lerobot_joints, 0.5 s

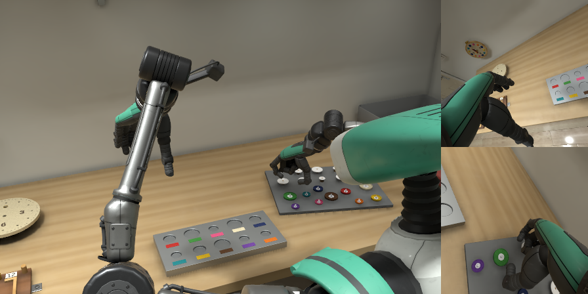R joints 103 58 -82 104 -106 64 -151, 604 -192 900, 0 1 -100, 94 34 0, 29, tips 16 17 107, 16 78 108, 6 44 74, -10 40 66, -22 39 59. L joints 121 59 -49 102 84 -115 38, 467 285 1185, 0 0 -100, -100 0 0, 96, tips 15 12 123, 21 -106 124, 4 -106 125, -13 -107 122, -28 -104 102. Torso joints 148. Base. Camera -242 613 1578, 75 -50 -44, -57 -82 -3
{"right_j1.pos": 103.3, "right_j2.pos": 58.2, "right_j3.pos": -81.7, "right_j4.pos": 103.7, "right_j5.pos": -105.8, "right_j6.pos": 63.6, "right_j7.pos": -151.2, "right_grip.pos": 30, "right_thumb_x.pos": 15.8, "right_thumb_y.pos": 16.7, "right_thumb_z.pos": 107.2, "right_index_x.pos": 15.9, "right_index_y.pos": 77.8, "right_index_z.pos": 107.6, "right_middle_x.pos": 6.0, "right_middle_y.pos": 43.6, "right_middle_z.pos": 74.3, "right_ring_x.pos": -9.7, "right_ring_y.pos": 40.2, "right_ring_z.pos": 66.2, "right_little_x.pos": -21.7, "right_little_y.pos": 39.2, "right_little_z.pos": 59.3, "left_j1.pos": 121.1, "left_j2.pos": 59.0, "left_j3.pos": -48.9, "left_j4.pos": 102.0, "left_j5.pos": 83.8, "left_j6.pos": -114.6, "left_j7.pos": 37.8, "left_grip.pos": 100, "left_thumb_x.pos": 15.0, "left_thumb_y.pos": 12.0, "left_thumb_z.pos": 123.1, "left_index_x.pos": 21.1, "left_index_y.pos": -105.7, "left_index_z.pos": 124.2, "left_middle_x.pos": 4.0, "left_middle_y.pos": -106.2, "left_middle_z.pos": 125.3, "left_ring_x.pos": -12.5, "left_ring_y.pos": -106.9, "left_ring_z.pos": 121.5, "left_little_x.pos": -28.1, "left_little_y.pos": -104.4, "left_little_z.pos": 102.2, "t1.pos": 147.5, "forward.pos": 0.0, "left.pos": 0.0, "turn_left.pos": 0.0}

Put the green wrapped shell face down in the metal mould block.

{"right_j1.pos": 100.1, "right_j2.pos": 58.4, "right_j3.pos": -83.0, "right_j4.pos": 103.8, "right_j5.pos": -108.9, "right_j6.pos": 60.0, "right_j7.pos": -150.2, "right_grip.pos": 30, "right_thumb_x.pos": 15.7, "right_thumb_y.pos": 16.6, "right_thumb_z.pos": 107.2, "right_index_x.pos": 15.5, "right_index_y.pos": 77.8, "right_index_z.pos": 107.6, "right_middle_x.pos": 6.0, "right_middle_y.pos": 43.3, "right_middle_z.pos": 73.7, "right_ring_x.pos": -9.8, "right_ring_y.pos": 40.0, "right_ring_z.pos": 65.5, "right_little_x.pos": -21.5, "right_little_y.pos": 39.2, "right_little_z.pos": 59.1, "left_j1.pos": 121.1, "left_j2.pos": 59.0, "left_j3.pos": -48.9, "left_j4.pos": 101.9, "left_j5.pos": 83.8, "left_j6.pos": -114.6, "left_j7.pos": 37.8, "left_grip.pos": 100, "left_thumb_x.pos": 15.0, "left_thumb_y.pos": 12.0, "left_thumb_z.pos": 123.1, "left_index_x.pos": 21.1, "left_index_y.pos": -105.7, "left_index_z.pos": 124.2, "left_middle_x.pos": 4.0, "left_middle_y.pos": -106.2, "left_middle_z.pos": 125.3, "left_ring_x.pos": -12.5, "left_ring_y.pos": -106.9, "left_ring_z.pos": 121.5, "left_little_x.pos": -28.1, "left_little_y.pos": -104.4, "left_little_z.pos": 102.2, "t1.pos": 147.5, "forward.pos": 0.0, "left.pos": 0.0, "turn_left.pos": 0.0}
